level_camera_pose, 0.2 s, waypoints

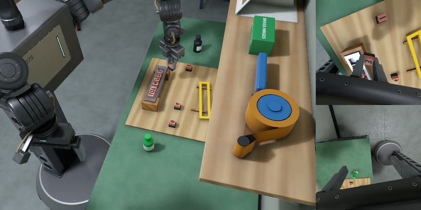R -276 693 383, 1 100 0, -99 1 11, 110. L 38 961 984, 0 100 0, 67 0 -74, 22. Camera 1070, -2 79 62, 100 3 0
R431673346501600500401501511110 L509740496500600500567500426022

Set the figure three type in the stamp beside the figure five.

L504739497500600500587500450000
